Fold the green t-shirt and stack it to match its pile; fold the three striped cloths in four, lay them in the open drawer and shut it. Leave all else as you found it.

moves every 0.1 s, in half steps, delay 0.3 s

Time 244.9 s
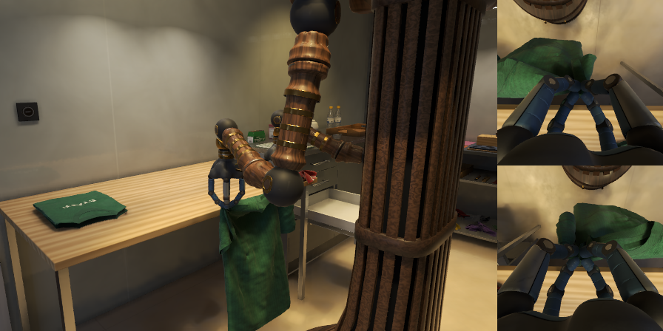C514 R532609620500600500400500497012t500484674i511500672m499515673r487500672e621572578 L478613563500600500503500400007t500514674i512501673m500487673r487500673e521569472

B556501500
B556501500
B556501500
B555501500
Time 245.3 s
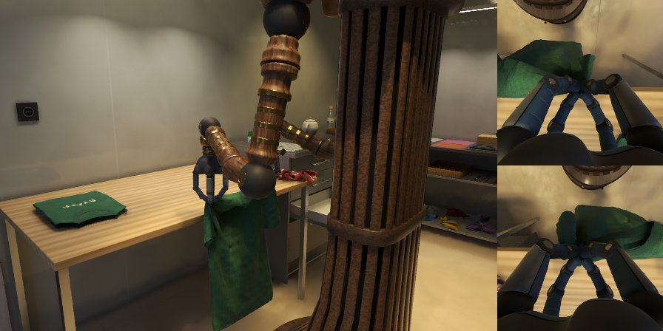C514 R515609636500600500400500497012t500484674i511500672m499515673r487500672e604572594 L461613579500600500503500400007t500514674i512501673m500487673r487500673e504569488

B554501500
B552501500
B549501500
B545501500
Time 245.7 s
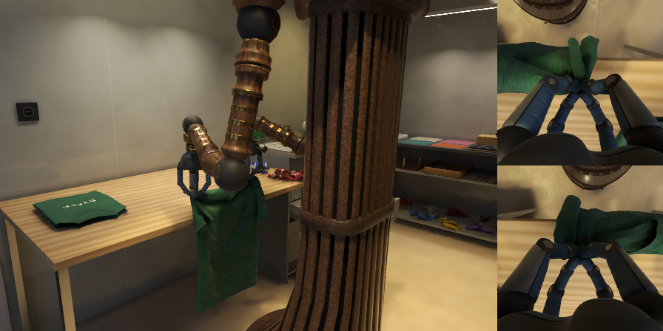C514 R496609654500600500400500497012t500484674i511500672m499515673r487500672e586572611 L443613596500600500503500400007t500514674i512501673m500487673r487500673e485569505

B542500500
B537500500
B532501500
B527501500
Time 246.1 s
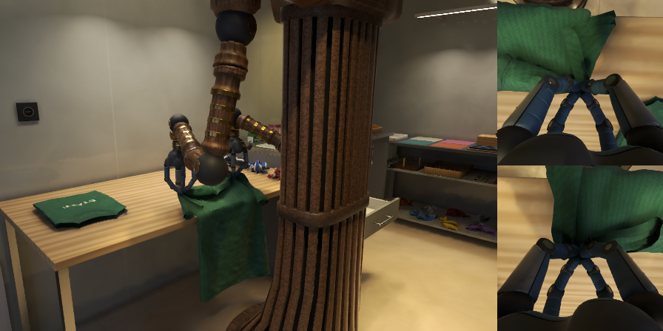C514 R480609669500600500400500497012t500484674i511500672m499515673r487500672e570572626 L426613612500600500503500400007t500514674i512501673m500487673r487500673e469569520

B522500500
B516500500
B510500500
hold
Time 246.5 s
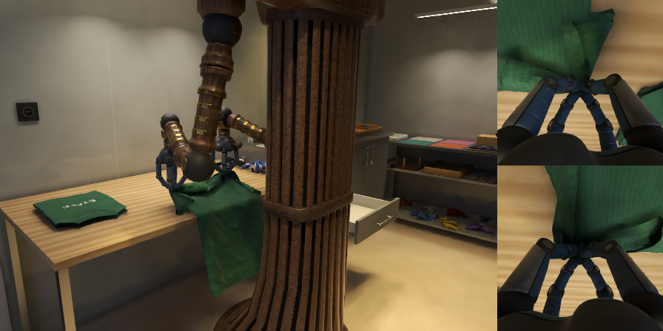C514 R469609679500600500400500497012t500484674i511500672m499515673r487500672e559572637 L415613622500600500503500400007t500514674i512501673m500487673r487500673e458569530

hold
hold
hold
R489502512 L490502510
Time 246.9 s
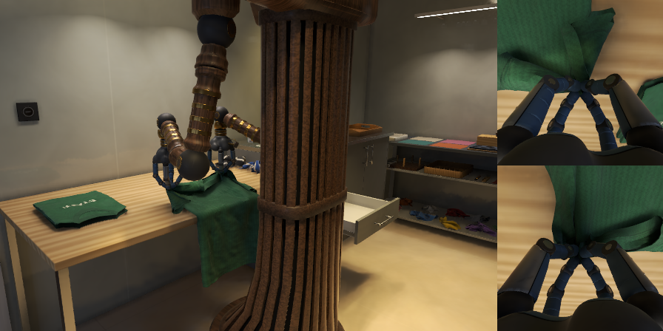C514 R466609682500600500400500497012t500484674i511500672m499515673r487500672e556572640 L412613625500600500503500400007t500514674i512501673m500487673r487500673e455569533

R478504521 L482502519
R475502524 L479500522
R477502523 L479500519
R478500521 L480498518
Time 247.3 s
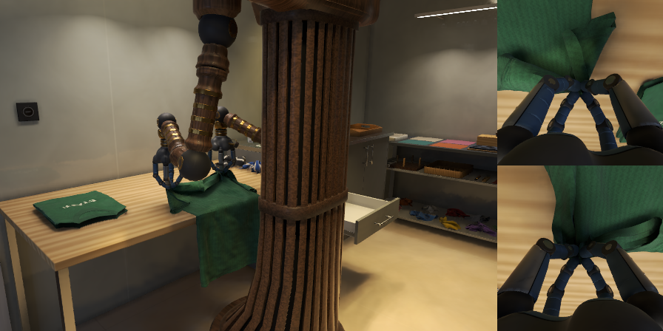C514 R465609683500600500400500497012t500484674i511500672m499515673r487500672e555572640 L411613625500600500503500400007t500514674i512501673m500487673r487500673e455569535

R479500519 L480498518
R478502521 L479500519
R477502523 L481500521
R478502524 L481500521
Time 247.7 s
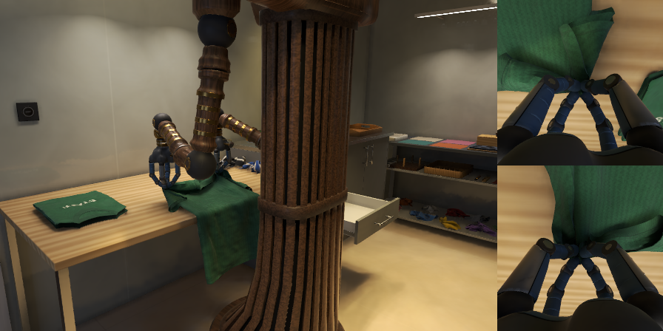C514 R459610688500600500400500497012t500484674i511500672m499515673r487500672e548571644 L406613630500600500503500400007t500514674i512501673m500487673r487500673e460571545

R479502522 L481500521
R478502521 L482500519e548490588
R478500521502502501500 L480500518e533486578
R478500521 L479498519e517486566
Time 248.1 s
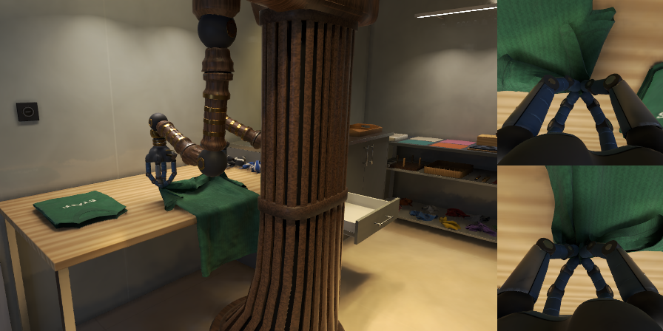C514 R454611693500600500400500497012t500484674i511500672m499515673r487500672e543570647 L401614635501600500503500400007t500514674i512501673m500487673r487500673e469571561

R477502523 L477498518
R478502521 L477500518
R476500520 L479500519500502503500
R476502520 L479498519
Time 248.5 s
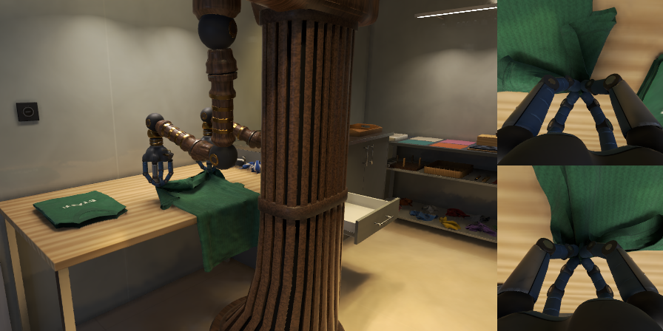C514 R449612698500600500400500498012t500484674i511500672m499515673r487500672e537569651 L396614639501600500503500400007t500514674i512501673m500487673r487500673e477569578

R478502521 L479498519
R478502521 L479500519
R478500521 L480500518
R478500521 L480500518
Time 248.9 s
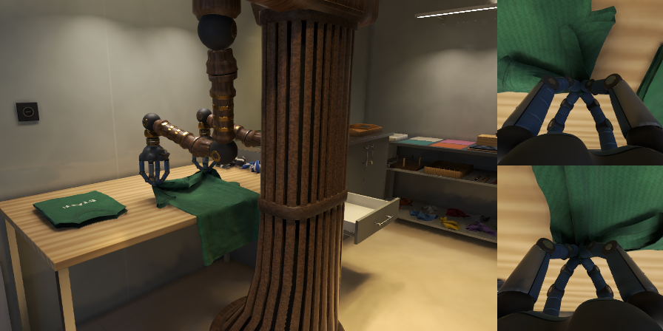C514 R443613703500600500400500498012t500484674i511500672m499515673r487500672e532568654 L391614644500600500502500400007t500514674i512501673m500487673r487500673e476566588

R476502520 L480500518
R476502520 L479500519
R478502521 L479500519
R478502521 L478498517e487480540
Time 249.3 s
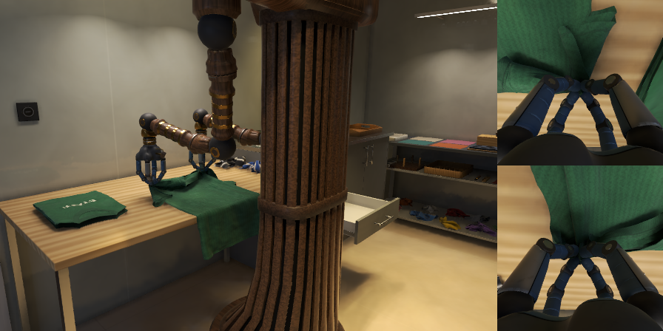C514 R438613707500600500400500498012t500484674i511500672m499515673r487500672e526566658 L386615648500600500502500400007t500514674i512501673m500487673r487500673e474563596

R477500523 L480498518
R477500523 L479500519
R478502521 L479500519500500500500
R479502519 L480500518
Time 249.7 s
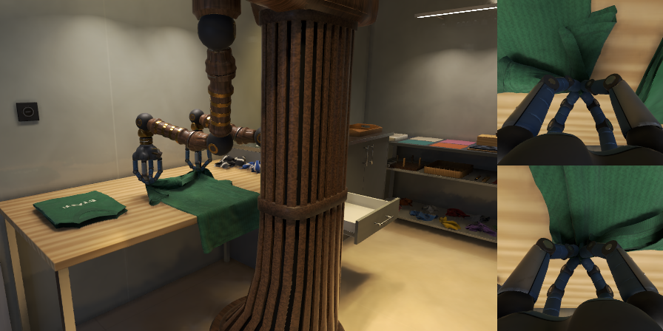C514 R433614712500600500400500498012t500484674i511500672m499515673r487500672e521563661 L381615652500600500502500400007t500514674i512501673m500487673r487500673e472560603

R478500521 L480500518
R478500521502502504500 L479500519
R478502521504502505500 L478500521502500504500
R478502521507500505500 L479502522
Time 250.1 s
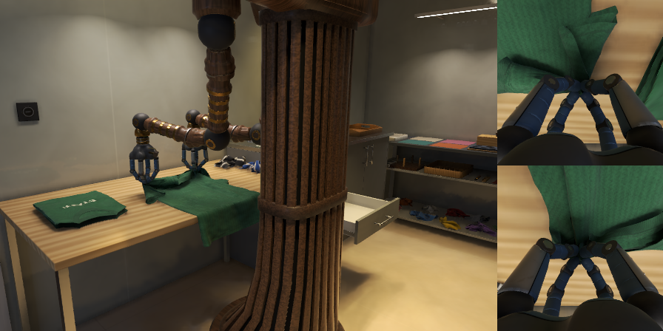C514 R426615718500600500400500498012t500484674i511500672m499515673r487500672e515560665 L376616657500600500502500400007t500514674i512501673m500487673r487500673e468556609

R478500521507498505500 L478502521503500502500
R478502521504500505500 L476502520505500503500
R478502521504500505500 L479502522
R479502522504500505500 L479502522502500504500
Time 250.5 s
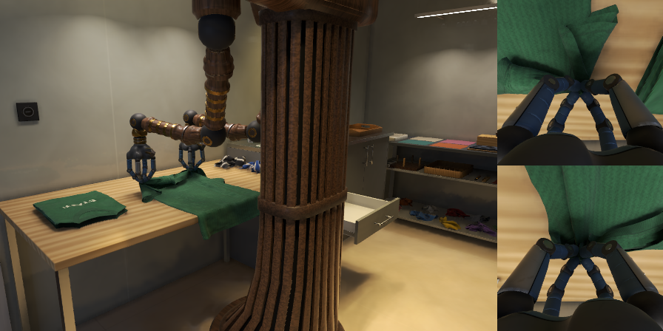C514 R421616723498600502400498499012t500484674i511500672m499515673r487500672e512557668 L370616662499600500502500400007t500514674i512501673m500487673r487500673e464553613

R479500522505500506500 L478502521e481480523
R481502521507500505500 L478500521503500502500e478478524
R478502521505500503500 L479500522503500502500
R477500523504500505500 L478502521502500504500
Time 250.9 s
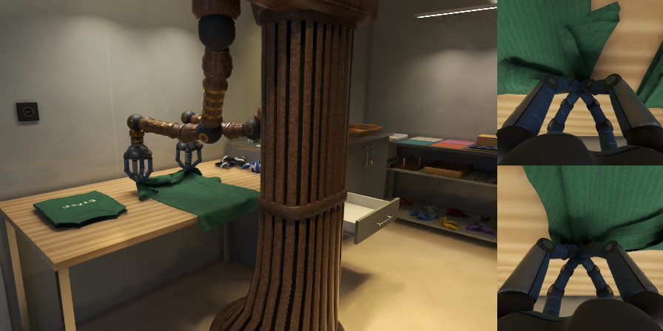C514 R415617729495600505400495498012t500484674i511500672m499515673r487500672e508555670 L365617667497600502501502400007t500514674i512501673m500487673r487500673e459550617

R479502522504500505500 L479502519502500504500
R481502521505500506500 L479502522
R478500521505500506500 L479502522503500502500
R478502521505500503500 L478502521505500503500
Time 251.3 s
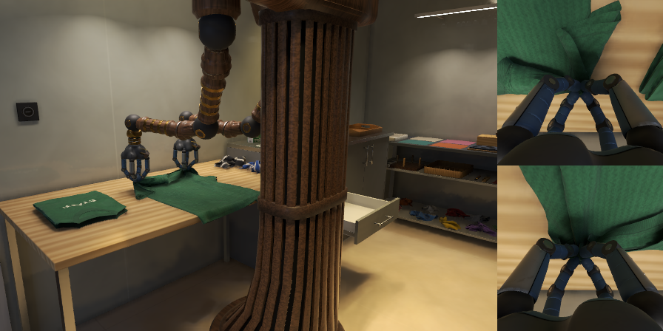C514 R411618733492599508400492498012t500484674i511500672m499515673r487500672e505552673 L360618672496600504501504400007t500514674i512501673m500487673r487500673e455546621

R481500521505500503500 L479500519
R489498512 L489498512
hold
R502498497
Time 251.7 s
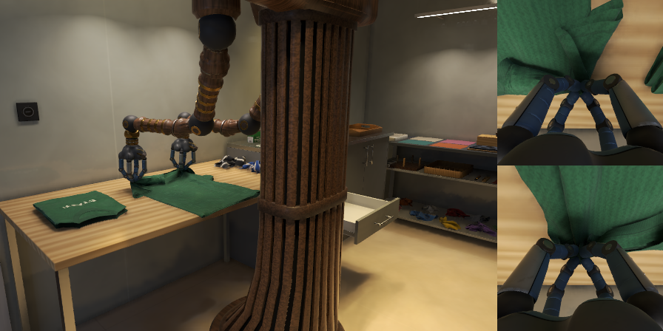C514 R405619739489599511401489498012t500484674i511500672m499515673r487500672e502549675 L354619678494600505501506400007t500514674i512501673m500487673r487500673e450543623

hold
hold
hold
R500498500 L498500499
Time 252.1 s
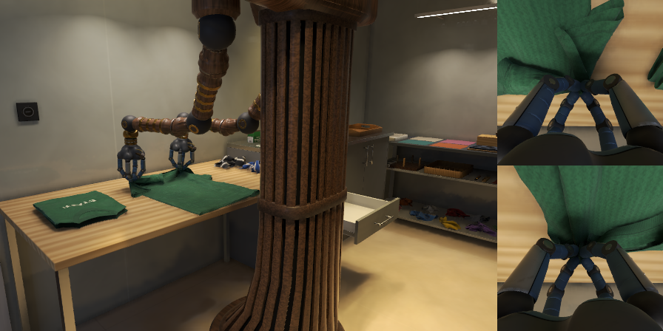C514 R403619741488598512401488498012t500484674i511500672m499515673r487500672e501548676 L352619680494600506501506400007t500514674i512501673m500487673r487500673e448541624

R498498499
hold
hold
hold
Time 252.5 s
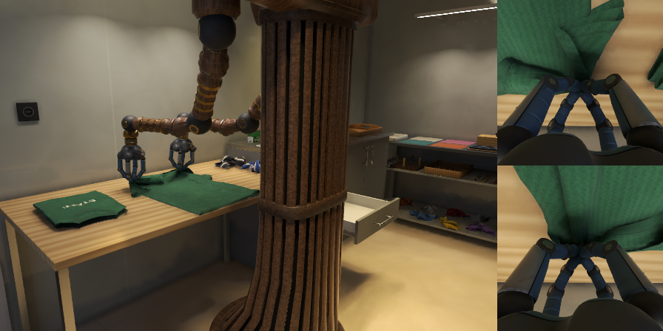C514 R403619741488598512401488498012t500484674i511500672m499515673r487500672e501548676 L352619680494600506501506400007t500514674i512501673m500487673r487500673e448541624

hold
hold
R495500507502500501500 L495500507500500503500
R488502514502500504500 L488504514504500505500
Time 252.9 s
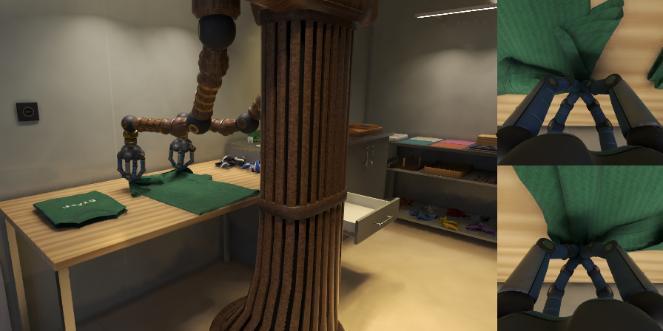C514 R403619741488598512401488498012t500484674i511500672m499515673r487500672e501548676 L352619680494600506501506400007t500514674i512501673m500487673r487500673e448541624

R484502516504500505500 L485504514505500503500
R485504514 L484502513505500503500
R486504512503500502500 L485502514504500505500
R486502512505500503500 L486504512505500506500
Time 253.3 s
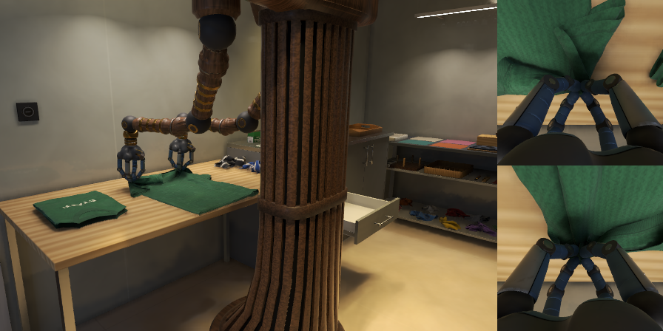C514 R401620742486598513401487497012t500484674i511500672m499515673r487500672e500547677 L351620681492599507501507400007t500514674i512501673m500487673r487500673e447541625

R485502514504500505500 L488504514505500506500
R487502515504500505500 L486504512505500503500e483484510
R488504514505500503500t500522485 L485502514505500503500e480482511
R485504514505500503500 L487502515504500505500
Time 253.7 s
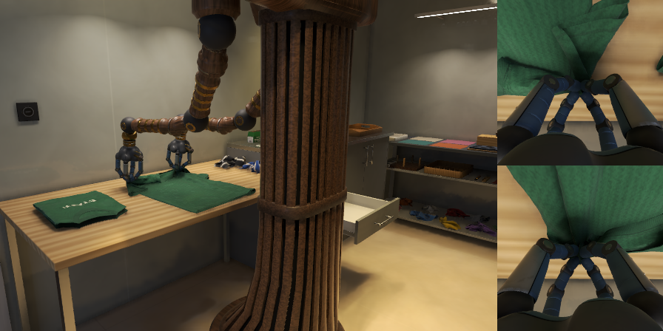C514 R397621746484598515401485497012t500484674i511500672m499515673r487500672e497544679 L347621685489599510501510401007t500514674i512501673m500487673r487500673e445540625

R485502514504500505500 L486502512504500505500
R488502514r528500478 L486504512505500506500
R488502514504500505500 L486504512505500506500
R486502512 L488504514505500503500
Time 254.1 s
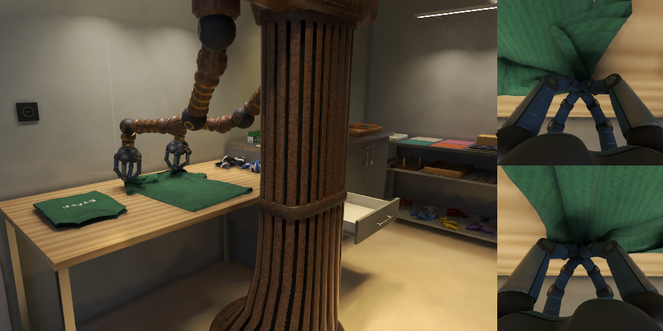C514 R393622750482597518402482497011t500484674i511500672m499515673r487500672e495542681 L343622689486598513501513401007t500514674i512501673m500487673r487500673e442537626

R494502505 L493500507503500502500
R499496502502500501500
hold
hold
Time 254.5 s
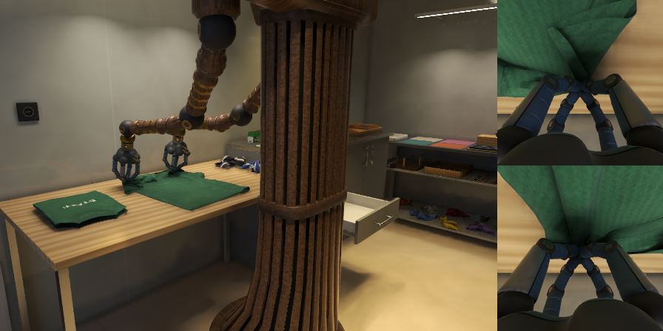C514 R390624753479596520402479496011t500484674i511500672m499515673r487500672e492538683 L339624692483597516500517401007t500514674i512501673m500487673r487500673e440536626

hold
hold
Rt500521486 Li470499476
Rt500514491i480500486m501478485r520500486 Lt500487491i479499485m500522484r523500484
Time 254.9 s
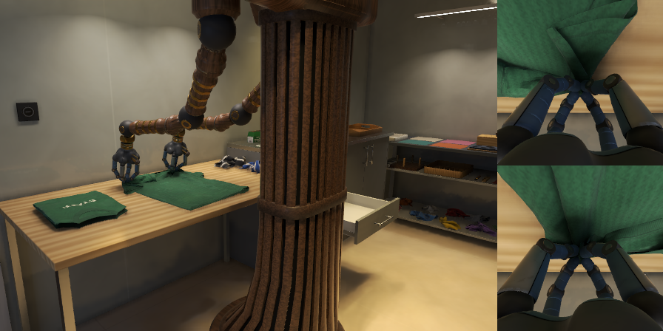C514 R390624753479596520402479496011t500484674i511500672m499515673r487500672e492538683 L339624692482597517500517401007t500514674i512501673m500487673r487500673e440536626

Rt500498499i501500499m501498498r500500499 Lt500503500i500499498m500501498r502500498
Rt500486504i518500506m501514505r483500506 Lt500516504i517498505m500484505r484500505
Rt500484505i521501507m501518506r480500507 Lt500519505i521498506m499480506r480500506
Rt500484505i523501507m500519506r478500507 Lt500518505i522499507m499478506r479499506
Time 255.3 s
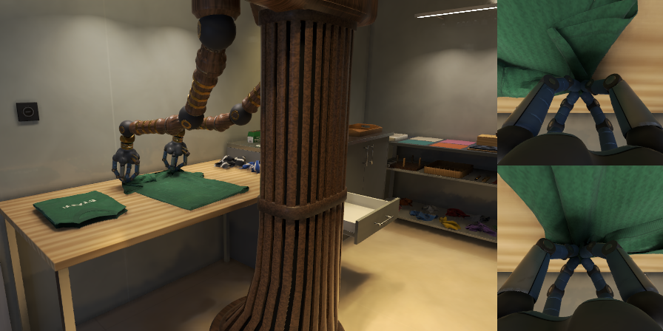C514 R390624753479596520402479496012t500484674i512500672m499515673r487500672e492538683 L339624692483597517500517401007t500514674i512502673m500487673r487500673e440536626

Rt500494502i510500503m500509503r491500503 Lt500507502i510500503m499490503r490500503
Rt500499500i502500501m500502501r498500501 Lt500501501i503500501m500498501r498500501
Rr502500500 Lt500498500i499500500m500502500r502500500
hold
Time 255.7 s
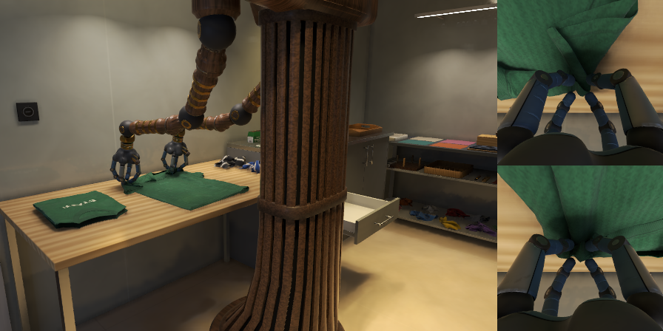C514 R390624753479596520402479496043t500468679i530500678m500531678r469500678e492538683 L339624692482597517500517401043t500532679i530500678m500470678r469500678e440536626

Rt500501500
hold
hold
R498496503503500502500 L498496503503500502500
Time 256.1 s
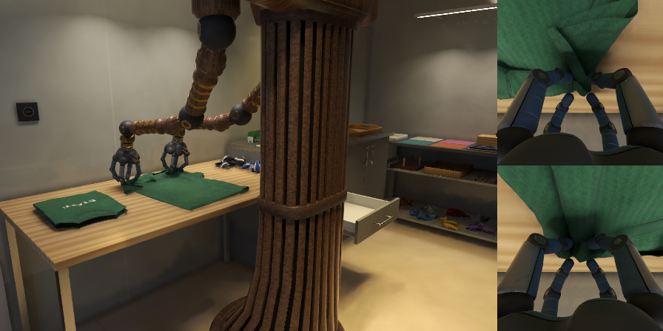C514 R390624753479596520402479496046t500467679i533500679m500533679r467500679e492538683 L339624692482597517500517401046t500533679i533500679m500467679r467500679e440536626

R491494509505500503500 L491494509505500506500
R490492510505500506500 L490492510505500506500
R490492510505500506500 L491494509505500506500
R491494509505500506500 L491494509507500507500
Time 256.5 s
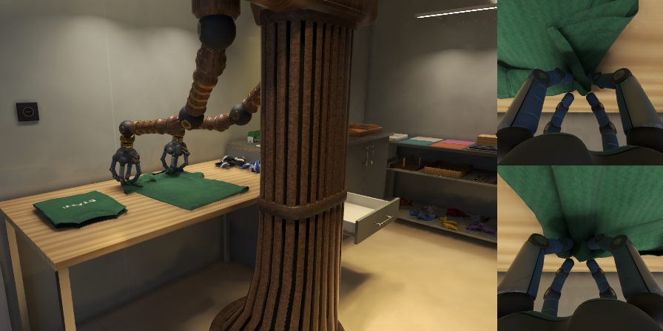C514 R389624754478595521402478496045t500468679i532500679m500533679r468500679e492538683 L339624693482597518500518402045t500533679i533500679m500468679r468500679e440536626

R491490509505500506500 L493492507507500507500
R497482505 L497482505
R500470500 L500472500
R502466497 L501466498
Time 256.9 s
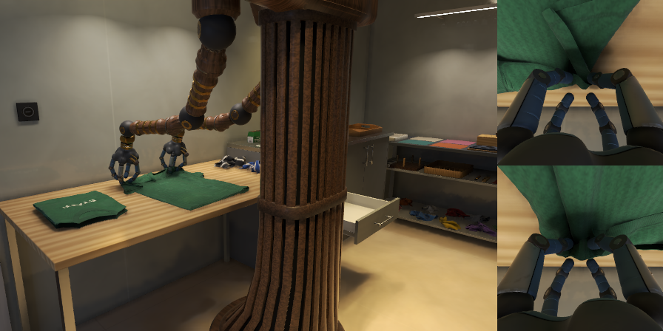C514 R386623757474593525403475495045t500468679i532500679m500533679r468500679e492538683 L336623696477595522499522403045t500533679i533500679m500468679r468500679e440537626

R504466498 L502466497
R503468500 L501466498
R506470495 L505468496e499488512
R527476482500500497500 L523476482500500497500e517502504
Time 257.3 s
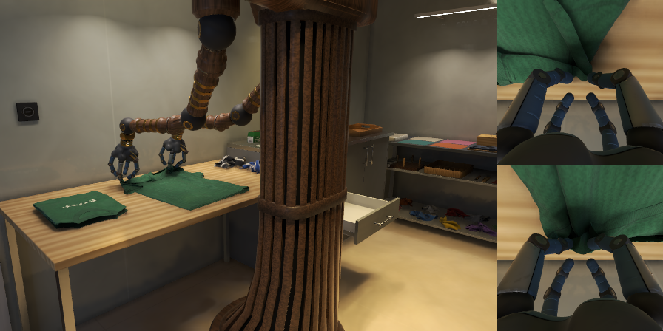C514 R385617757473593526404473495045t500468679i532500679m500533679r468500679e493539683 L335618696475594523498524403045t500533679i533500679m500468679r468500679e442537626

R551484470496500495500 L540484467498500496500e532518493
R561486465495500497500 L548488460495500497500
R563486466495500497500 L548486460495500497500
R563490466495500494500 L549488461496500495500
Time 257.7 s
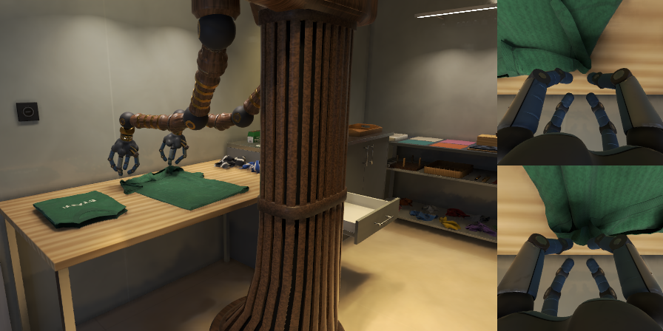C514 R388611756474593526404474495045t500468679i532500679m500533679r468500679e495542681 L337611695476594524499524403045t500533679i533500679m500468679r468500679e446538627

R561490465495500494500 L548490460495500494500
R560490464495500494500 L546490459
R561490465495500494500 L548490460496500495500e529518484
R561488465495500494500 L548490460495500494500e526514487
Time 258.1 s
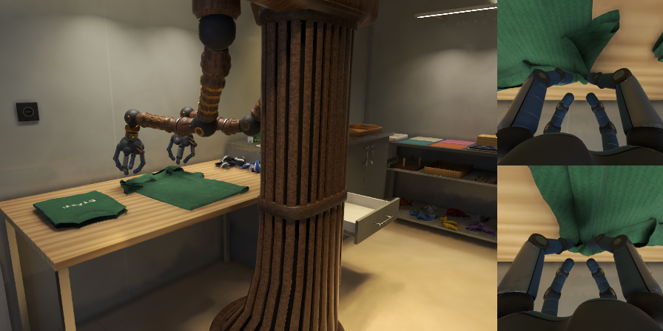C514 R402608748476595522403477496045t500468679i532500679m500533679r468500679e506551675 L348608686478595521499521402045t500533679i533500679m500468679r468500679e456545622

R561488465495502494500 L548488460493500495500e524516483
R560488464495502494500 L548488460493500495500
R560488464495500494500 L548490460495500494500
R561490465495500494500 L548490460496500495500
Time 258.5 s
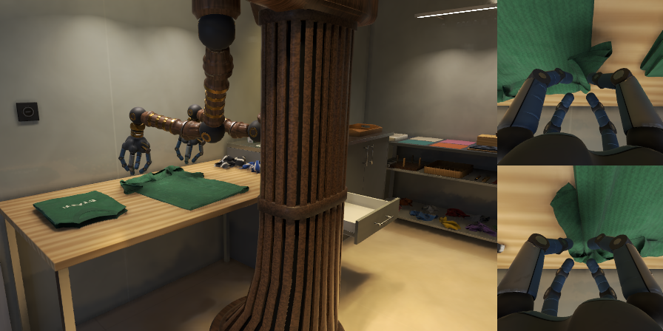C514 R415606741480596519402480496045t500468679i532500679m500533679r468500679e515558670 L358606678481597518500518402045t500533679i533500679m500468679r468500679e464551617

R561490465493500493500 L548490460496500495500
R561488465493500493500 L548488460495500494500e519514479
R556488469495500494500 L543490464495500494500e517510483
R536494481 L528494478
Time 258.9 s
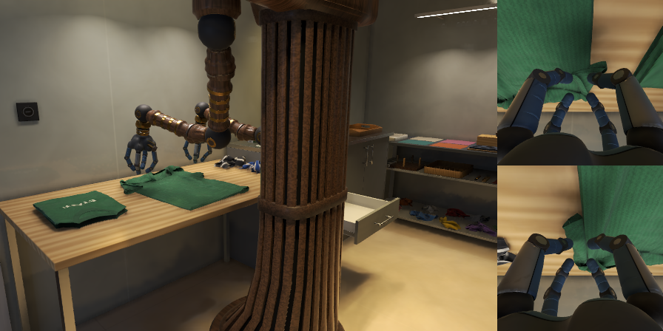C514 R429604733483597516401484497045t500468679i532500679m500533679r468500679e523563664 L368604669484598515500515401045t500533679i533500679m500468679r468500679e470556610

hold
hold
R498500499
hold
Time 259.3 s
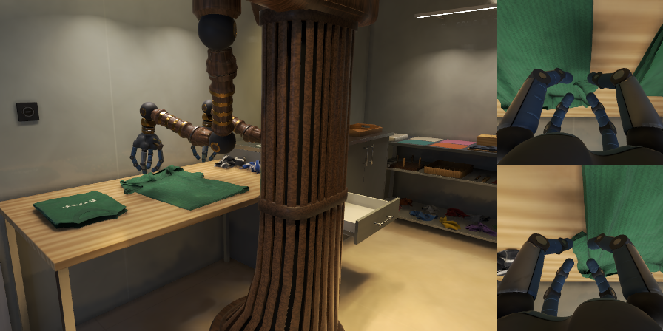C514 R440601727487598513401487498045t500468679i532500679m500533679r468500679e529566660 L377602662486598512501513401045t500533679i533500679m500468679r468500679e474560603

hold
hold
R502498497 L502498497
R502498497 L502498497
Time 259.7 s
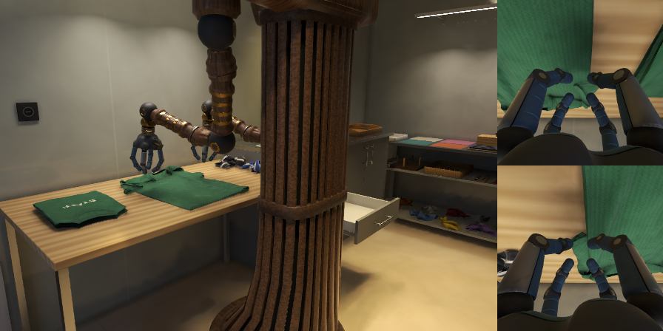C514 R439602727487598512401488498045t500468679i532500679m500533679r468500679e529566661 L377602663487598512501512401045t500533679i533500679m500468679r468500679e474559604

hold
hold
R521498471498500499500t500499500i501500500m500501500r499500500 L526498477498500499500t500501500i501500500m500499500r499500500
R539498445t500498500i502500500m500502500r498500500 L553500457t500502500i502500500m500498500r498500500
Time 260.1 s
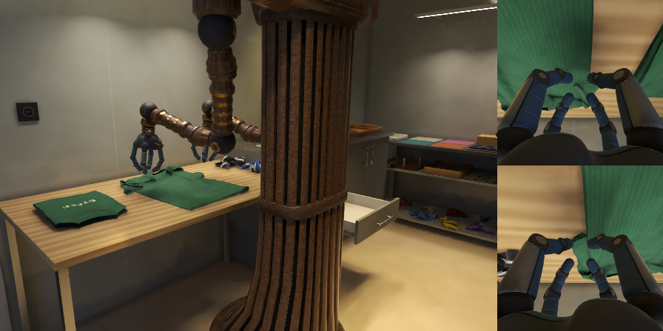C514 R440602727487598512401488498045t500468679i532500679m500533679r468500679e529566660 L377602662487598512501512401045t500533679i533500679m500468679r468500679e474559604

R549498434498500499500 L563498446500500497500e520530431
R549498434497500498500t500498500i502500500r498500500 L561498445498500496500r498500500e515526430
R545500436498500496500i502500500m500501500r498500500 L559500448t500501500i501500500m500498500r498500500e504524422
R540500440498500496500t500498500m500501500 L556502452496502495500
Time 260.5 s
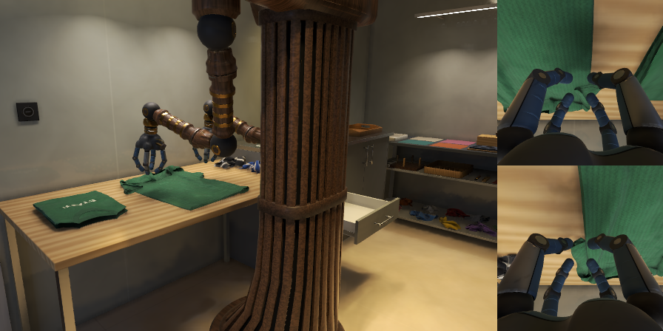C514 R444602721488599511401488498047t500467679i533500679m500533679r467500679e534568657 L383602658487599511501511401047t500533679i533500679m500467679r467500679e476563596

R533500450i502500500m500502500r498500500 L546502459t500502500i502500500m500498500r498500500
R528500461497500498500 L536502467498500496500
R526500467 L534500470
R527500465t500498500i502500500m500502500r498500500 L534500470t500502500i502500500m500498500r498500500e433504408
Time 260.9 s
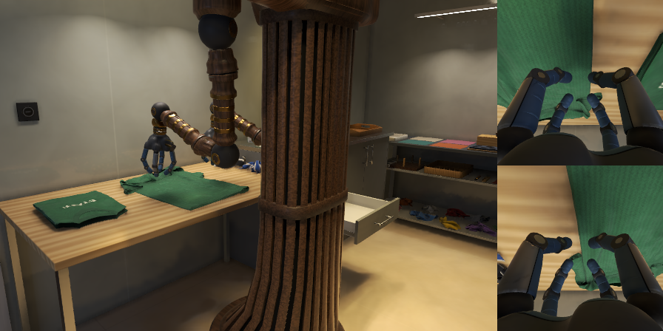C514 R454601707489599510401490498050t500465679i535500679m500535679r465500679e544571648 L396601647489599510501510401050t500535679i535500679m500465679r465500679e477569576

R531498456497500498500 L541500463498500496500e434496409
R536500449t500499500i500500499m500501500r499500500 L548500456t500500499i500500499m500500499r500500499e445490412
R539500445498500496500t500499500i501500500m500501500r499500500 L554500455499502494500t500501500i501500500m500499500r499500500e454486416
R544500441 L559500451497502493500t500500499e464484423
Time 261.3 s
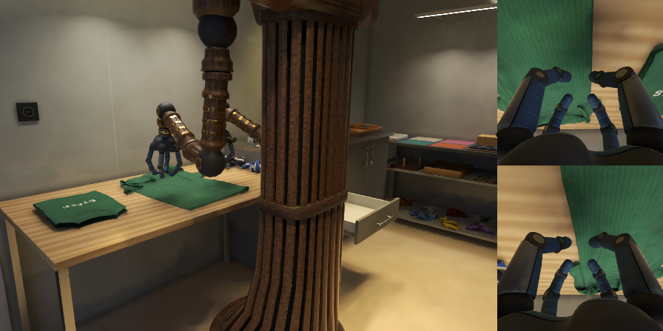C514 R460602699490599509400490498053t500463679i537500679m500536679r463500679e551572644 L403601641489599509501509400053t500537679i537500679m500463679r464500679e464572554

R547500440497500498500t500498500i503500500m500502500r498500500 L561500448496500495500t500502500i503500500m500497500r497500500
R548500439497500498500i502500500 L561500448496500495500t500502500
R534500455 L544500465
L519500487
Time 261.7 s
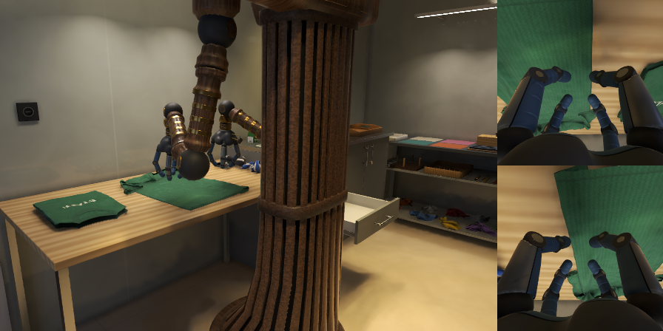C514 R469602686492599508400492498056t500462679i538500679m500538679r462500679e560572637 L415602631491599508501508400056t500538679i537500679m500462679r463500679e453568534

hold
R500500503498500499500 L500500500
hold
R501494498 L504494498
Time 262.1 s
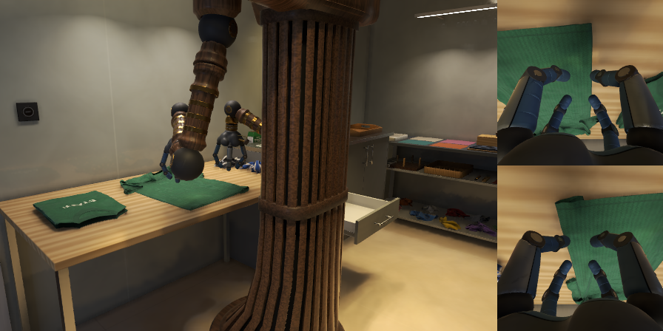C514 R476602677493600507400493498059t500460679i539500679m500539679r461500679e568571632 L424602624493600506501506400060t500540679i540500679m500460679r460500679e451566524

R502486497e498488506 L504486498e497488500
R503476500e501474506 L501476498e497474500
R502466501e499464502 L503468500e500464500
R503458500e497460500 L503458500e500462503
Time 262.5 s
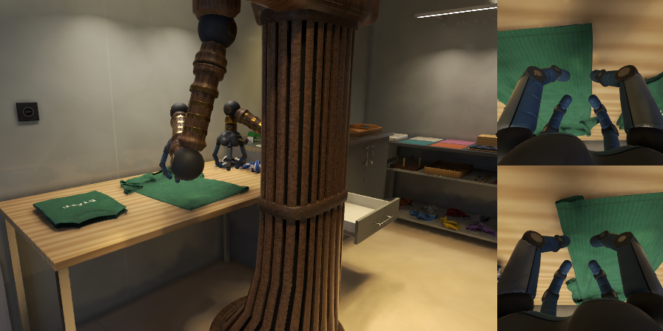C514 R476601678494600506400494499060t500460679i539500679m500539679r460500679e567572632 L424601624494600506501506400060t500540679i540500679m500460679r460500679e451566524

R503450500e495460504 L501448498e501462506
R501452498e495462504 L503450500e503462507
R501456498e496460502 L503458500e502462504
R503460500e497460500 L502460501e500460503
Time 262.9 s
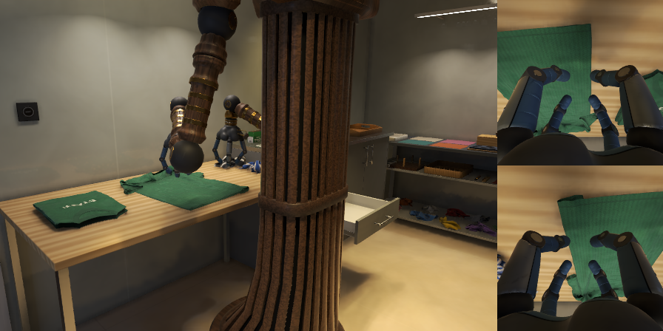C514 R476595678494600506400494499060t500460679i539500679m500539679r460500679e567564633 L424596624494600506501506400060t500540679i540500679m500460679r460500679e451559524

R503460500e497460500 L502460501e499460502
R503458500e497460500 L503458500e502460501
R503456500e496460502 L501458498e502460501
R503460500e499460502 L501460498e500460500
